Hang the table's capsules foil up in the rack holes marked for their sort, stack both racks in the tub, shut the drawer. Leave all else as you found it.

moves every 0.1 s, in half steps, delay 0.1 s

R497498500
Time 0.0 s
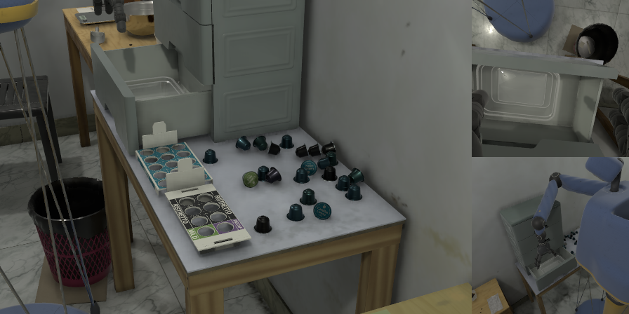C527 R421607662500600500458500591153t500408677i515590678m485590678e503481607

B496500500
B486499500
B472497500
B460496500
B450495501
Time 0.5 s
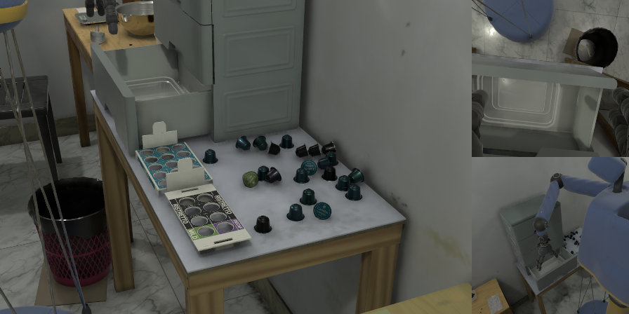C527 R412607657500600500458500591153t500408677i515590678m485590678e493481601

B444495501
B441495500
B442495500
B446495501
B453495501
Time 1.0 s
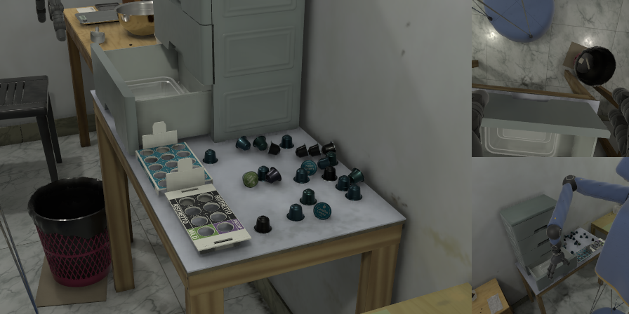C527 R384607641500600500458500591153t500408677i515590678m485590678e466481586

B464496500
B477498500
B490499500
hold
hold
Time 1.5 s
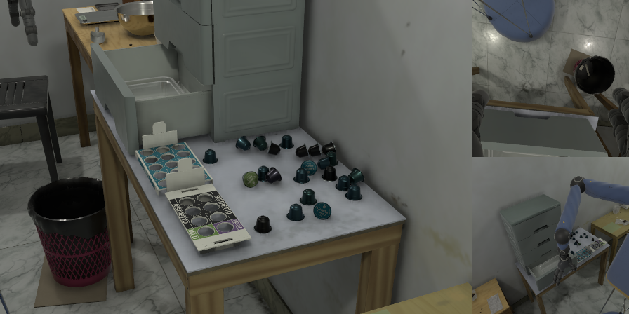C527 R375607635500600500458500591153t500408677i515590678m485590678e457481580

hold
hold
hold
hold
hold
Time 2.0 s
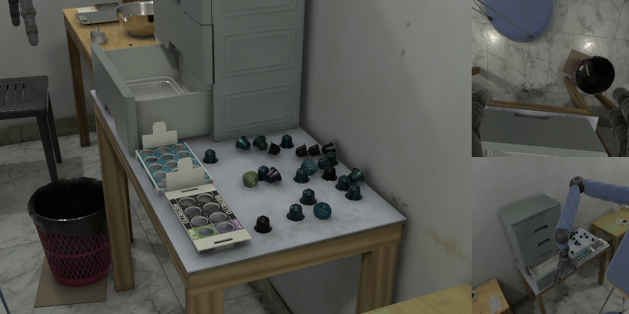C527 R374607635500600500458500591153t500408677i515590678m485590678e457481580

hold
R497504500
R497516500e503520498
R497532500e503534498
R497542500e503544498
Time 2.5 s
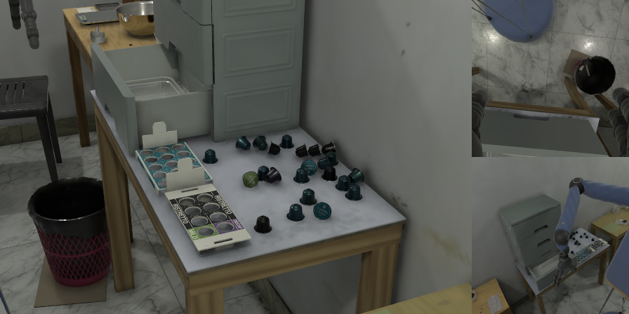C527 R374611635500600500458500591153t500408677i515590678m485590678e457485580

R497542500e503544498
R499538498e502542496
R499532498e503538495
R497520500e503528495
hold
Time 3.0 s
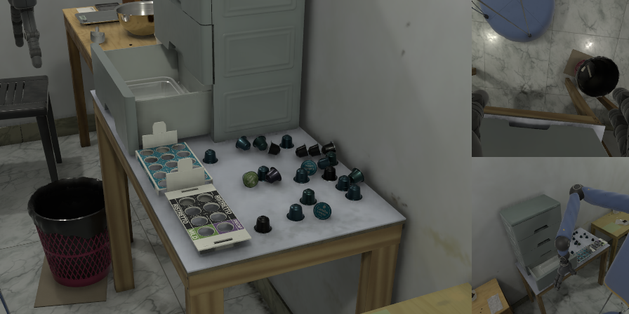C527 R374622635500600500458500591153t500408677i515590678m485590678e457496580

hold
hold
hold
hold
E493499
E470495
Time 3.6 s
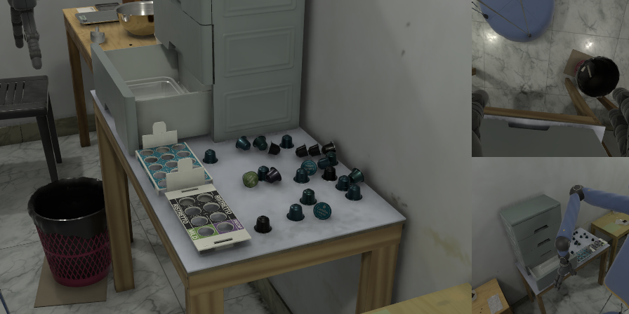C527 R374621635500600500458500591153t500408677i515590678m485590678e457496580

E439490
E413486
E404484
E416486
E446491
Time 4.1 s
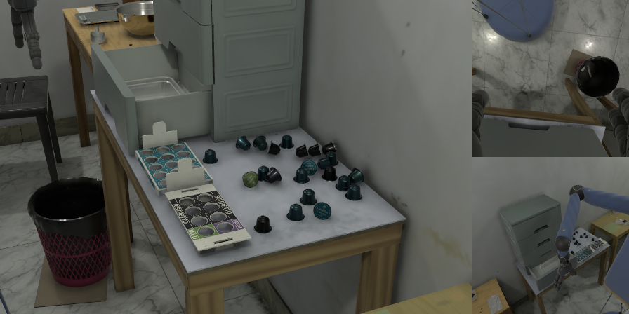C527 R374621635500600500458500591153t500408677i515590678m485590678e457496580

hold
hold
hold
hold
hold
hold
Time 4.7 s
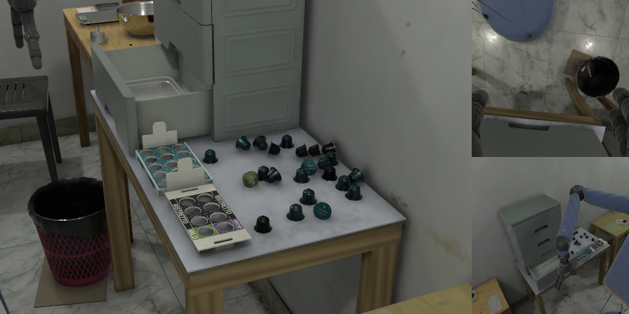C527 R374621635500600500458500591153t500408677i515590678m485590678e457496580

R515496495500502500500
R538494492500504500500
R566490486500506500500
R593486480500510500500
R607482477500512500500e559482416
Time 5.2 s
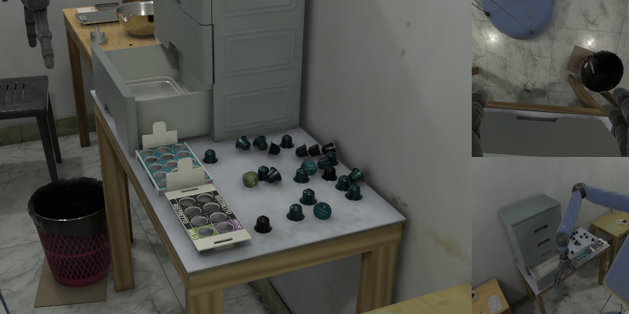C527 R389620632500600500463500593153t500408677i515590678m485590678e465494569

R609482476500510500500e552476416
R609482478501510498500
R609482478501512498500
R611482479498512499500
R611484479498512499500e531482424
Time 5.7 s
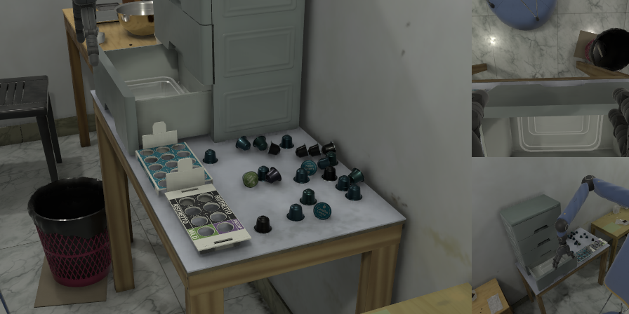C527 R420615626500600500473500596153t500408677i515590678m485590678e478489545

R606484479501512498500
R599482480501510498500
R573488485498508499500
R544492492
R518496499
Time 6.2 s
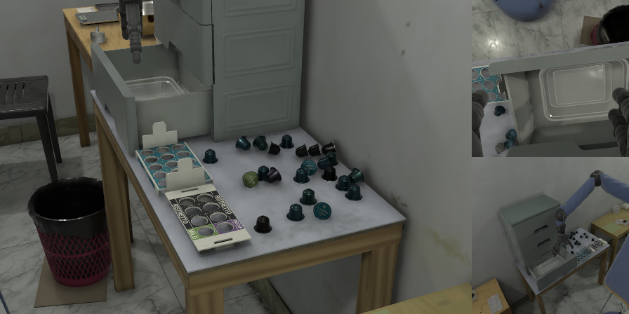C527 R444612621499600500481500598153t500408677i515590678m485590678e484486530

hold
R496498500
hold
hold
hold
R495498502
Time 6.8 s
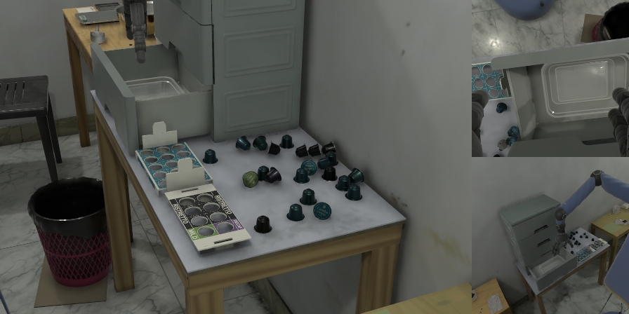C527 R444612620500600500481500598153t500408677i515590678m485590678e484486529

R495496502
R495496502
hold
hold
hold
R498498488500502500500
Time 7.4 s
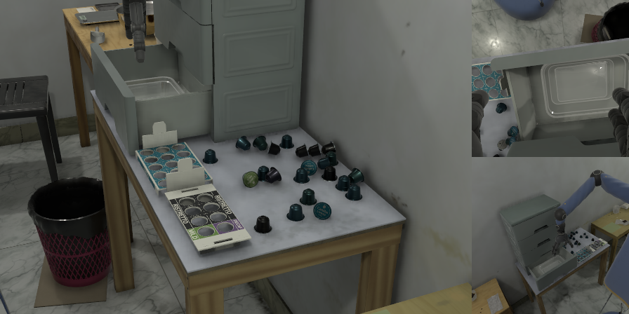C527 R444612621500600500481500598153t500408677i515590678m485590678e484485530

R501500472500504500500e509498473
R504502450500506500500e515500452
R507502431500508500500e518502436
R510502420500508500500
R517502418500510500500
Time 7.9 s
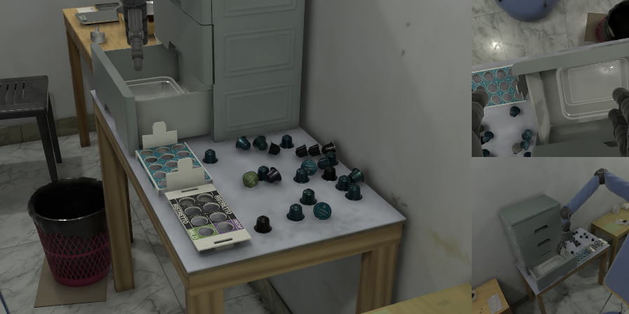C527 R446613605500600500487500599153t500408677i515590678m485590678e488485516

R524502421500510500500
R531504424498510499500e512502418
R542504429498510499500e508498419
R553504435498510499500e507504414
R563504437500510500500e504506413
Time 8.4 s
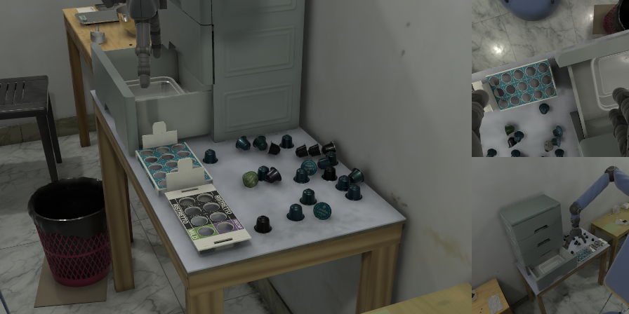C527 R457614584500600500497500600153t500408677i515590678m485590678e491486492

R575502440500510500500
R587502447498508499500
R596504451498508499500
R605504457498510499500e496502438
R610502459498510499500e495502450
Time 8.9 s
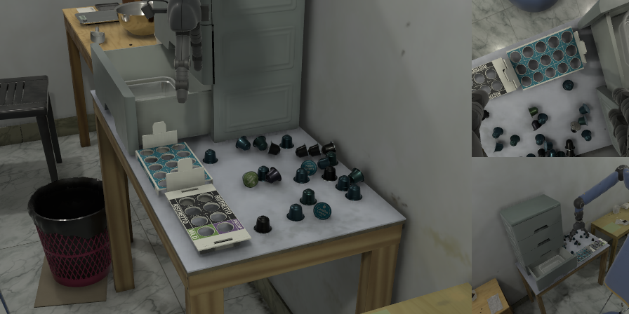C527 R482616569499600500506500600153t500408677i515590678m485590678e490487471

R612500464501510498500e495506459
R607502466501508498500e497508466
R579500476499506497500e499506482
R547498487499504497500e500504496
R521496496
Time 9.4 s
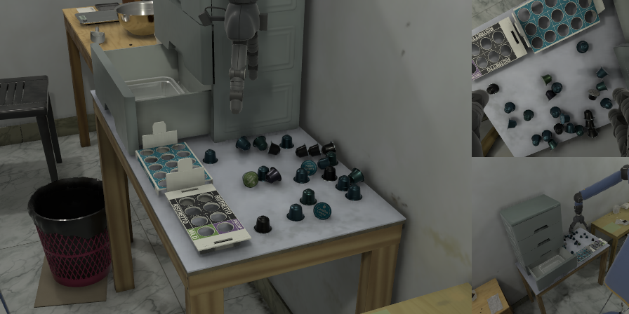C527 R507617561499600500512500599153t500408677i515590678m485590678e489487464

hold
hold
hold
R496510514502504501500t500504500i500496500m500496500
R495526528503506503500t500512500i500488500m500488500
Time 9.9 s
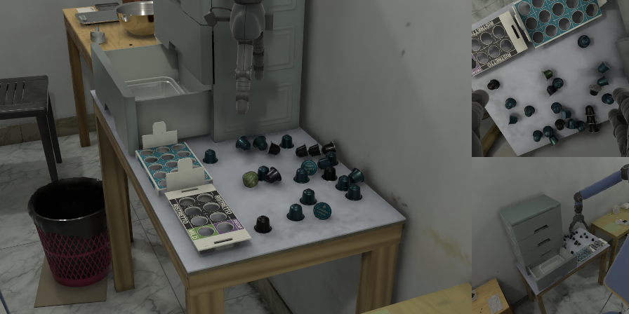C527 R508618562500600501513499599153t500409677i515589678m485589678e489488464

R495548548506510507500
R495566565507514509500t500510499i500490499m500490499
R493578575509516510500t500508499i500490499m500490499e512568555
R494580578511516511500t500507500i500489500m500489500e509572551
R494580578511516511500t500506500i500488500m500488500
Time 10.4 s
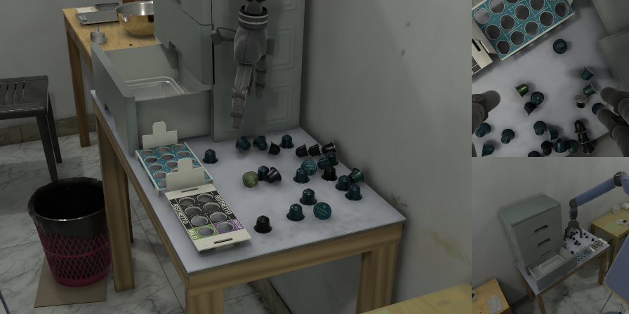C527 R507637580491599507526495596123t500426676i515571678m485571678e492504478

R495578576511518511500t500506500i500487500m500487500
R493578575508518512500t500507500i500488500m500488500e500578558
R495574569508516512500t500508500i500488500m500488500e496570557
R495554554508510508500t500508500i500488500m500488500
R497532533506506502500t500509500i500488500m500488500
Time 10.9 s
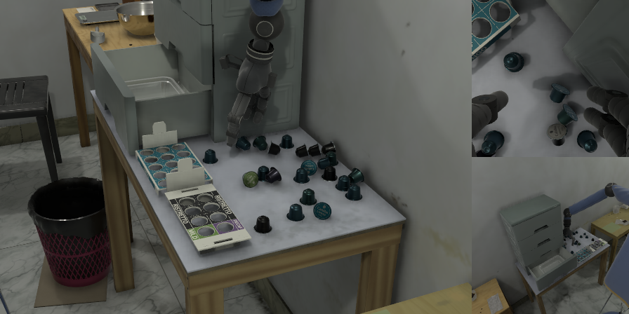C527 R507657599481597516540493591094t500436677i515552678m485552678e492522493

R496512514504504502500t500509500i500488500m500488500
R496500505t500510500i500488500m500488500
Rt500510500i500495500m500495500
Rt500511500i500495500m500495500
Rt500512500i500497500m500496500
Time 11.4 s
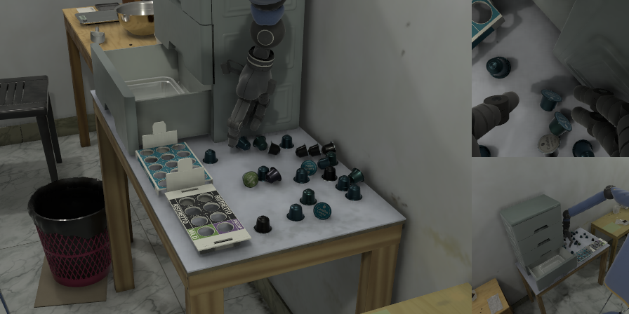C527 R506659601480596518542492590066t500451677i515538678m485539678e492525494

Rt500512500
Rt500503500i500496500m500496500
Rt500509498i500491498m500491498
R497506501t500507500i500492500m500492500
R495526502t500512500i500489500m500489500
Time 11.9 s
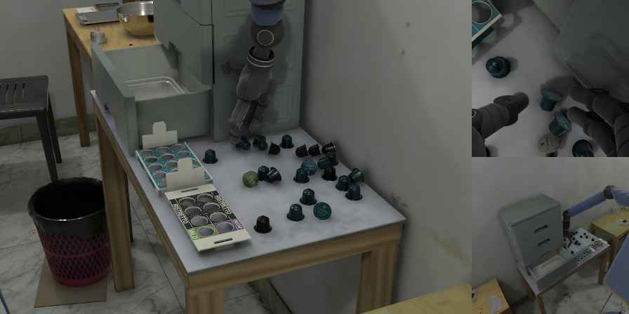C527 R506660601481596518542492590043t500465676i515530677m485530677e492525494

R492536503t500510501i500490501m500490501
R492532503t500511500i500495500m500491500
R495518502t500505500i500495500m500495500
Rt500505500m500497500
Rt500503499m500497499
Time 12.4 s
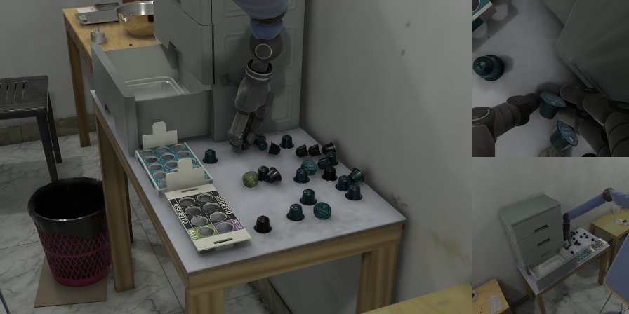C527 R505667601480596518542492590022t500476677i515520678m485521678e491530495

R497498501t500504498i500498499m500496498
hold
Rt500505499i500497499m500494499
R498488499m500494499
R501474498
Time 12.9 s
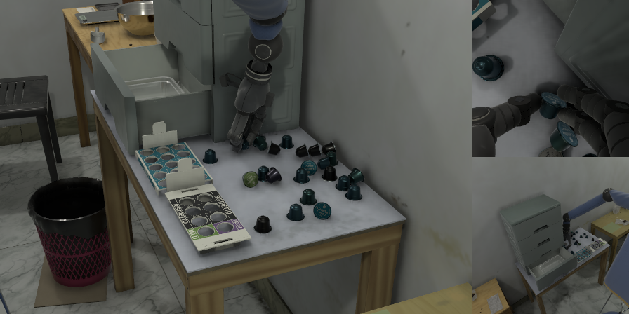C527 R505666601481596518542492590019t500478676i515517677m485521678e491530495

R500460494498502499500e502474494
R496452488498504499500
R488458471498514499500
R470478447498528499500
R456490428498538499500e496508399
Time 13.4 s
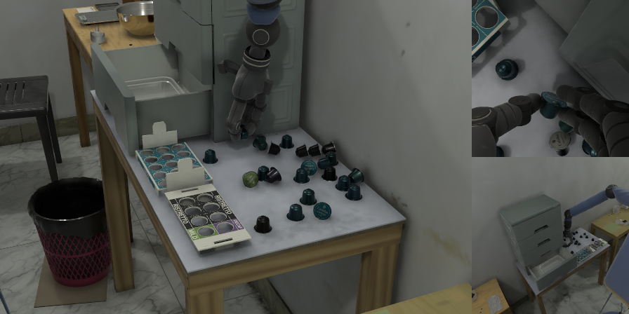C527 R503657594484597518552493585018t500478676i515516677m485521678e492524483

R447494413498546499500e491510386
R443494407498550499500e484514381
R441494406498550499500e478514381
R444496410500548500500e474514390
R449496414501546503500e471510393
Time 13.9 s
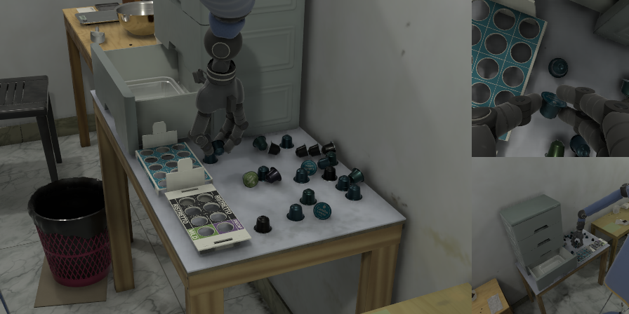C527 R489656569495597523585492552018t500478676i515516677m485521678e487527451

R457498430501538503500
R471500455500524500500
R485502479500512500500
R494506493499504502500
R497506501
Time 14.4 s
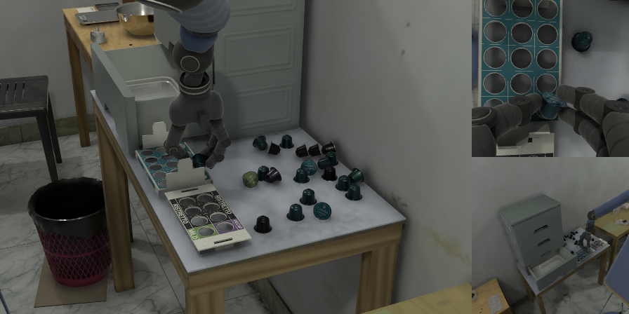C527 R482657557499597524594492533018t500478676i515516677m485521678e483529438

hold
hold
R498496499
hold
hold
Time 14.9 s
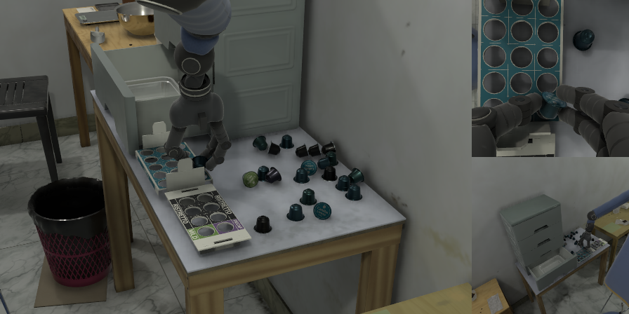C527 R482658557499597524594493533018t500478676i515516677m485521678e483529438

R497502501t500502499m500495498
R496506498t500501500m500498500
Rt500499500i500501500m500501500
R497498501t500498500i500503500m500503500
R497494501t500497500i500504500m500504500
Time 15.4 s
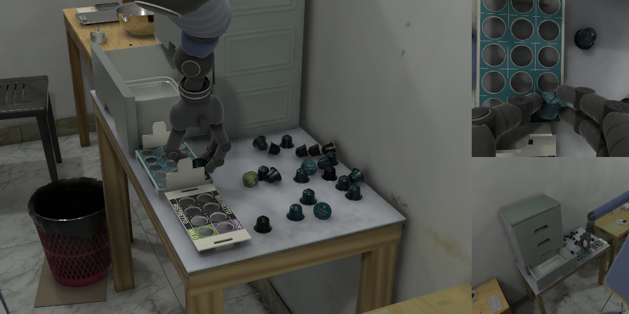C527 R482659557499597524594493533021t500477677i515517677m485522679e483530438

R497492501t500496500i500505500m500504500
R497486501t500489500i500513501m500511500
R498480504500498500500t500489500i500515501m500511499
R500482515497486497500t500491500
R500490530494470493500e519486549
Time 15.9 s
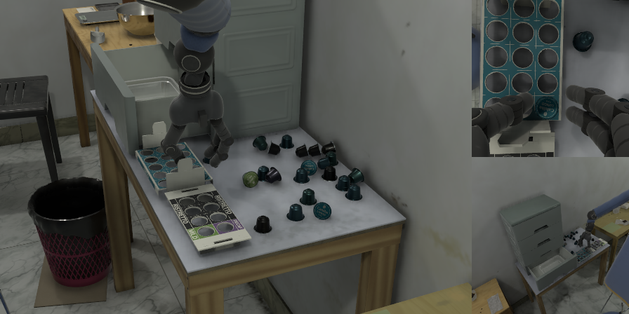C527 R482656558499597523592492538047t500465677i515533678m485534678e483528440

R502498553488448488500e530482588
R503502571485428485500i500501500e535480625
R502504583482416486500e533476646
R505502582481414488500e524474655
R505502576482420490500e515476642
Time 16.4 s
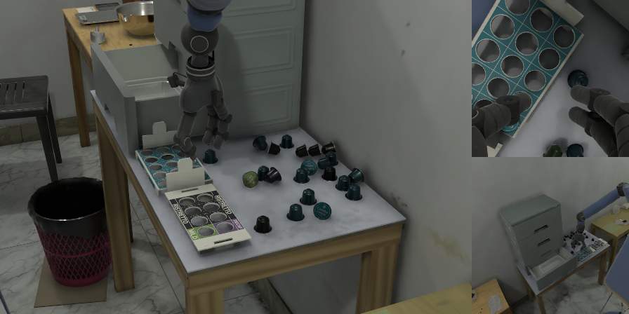C527 R484657577499600509547493588050t500463677i515535678m485536678e492522474

R504502562485430494500e506480622
R502502542491454496500e501486581
R500504522494476498500e499500545
R498508506e499508519
R497508501500498500500
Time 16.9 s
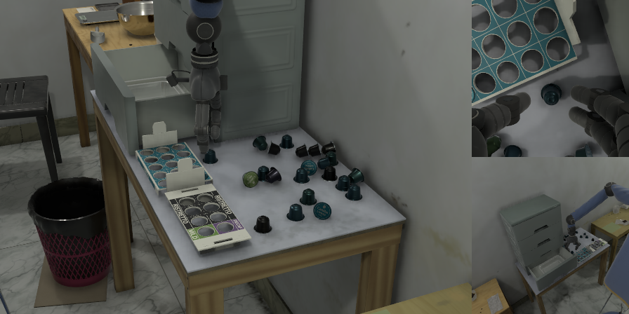C527 R485659587500600500510500600050t500463677i515535678m485536678e493519493

hold
hold
hold
R497498501
R497502501t500505500i500496500m500496500
R499516502t500512500i500489500m500488500
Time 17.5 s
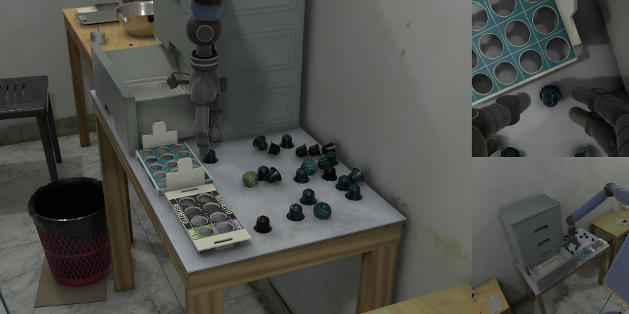C527 R485660587500600500509500600049t500464677i515534678m485535678e492519494

R499532502t500513500i500489500
R499534502t500512500i500488500m500488500
R497526501t500506500i500495500m500495500
R497512501t500504500i500495500m500495500
Rt500502499i500499500m500499500
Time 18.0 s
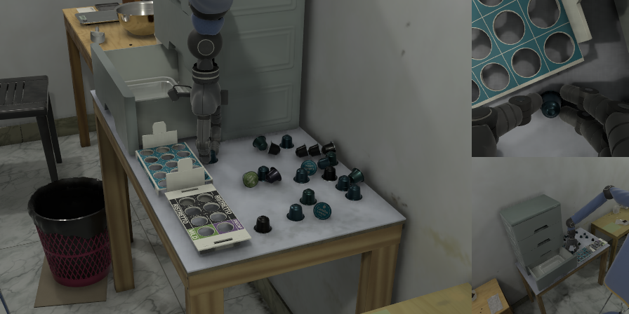C527 R485668587499600500509500600022t500478677i515521678m485523678e492525495

Rt500505498i500498499m500497499
hold
Rt500505498i500498499m500495498
R498496499t500504499
R498482499
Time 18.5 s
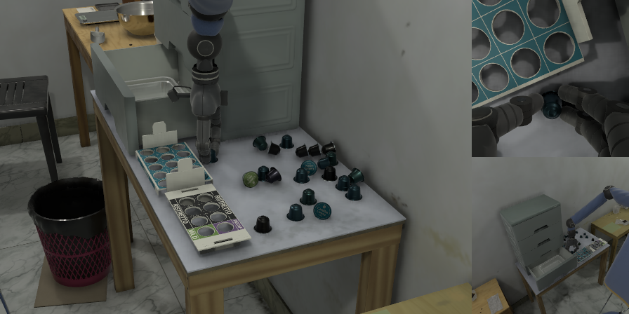C527 R485667587500600500509500600019t500480676i515519677m485523678e492525495

R497464501
R497450501499500502500e503468493
R494444500501498507500e503466482
R491458496507498520500
R488480493511498535500
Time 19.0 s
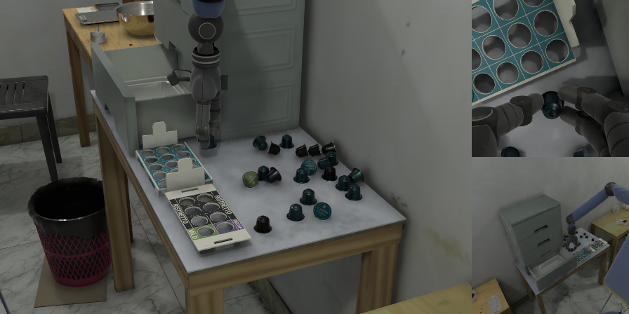C527 R484656586493600503509498600019t500480676i515518677m485523678e493518489

R484492491515496547500
R482494490518496555500
R480496490519496558500
R479498489521496559500e492550482
R478498491521498559500
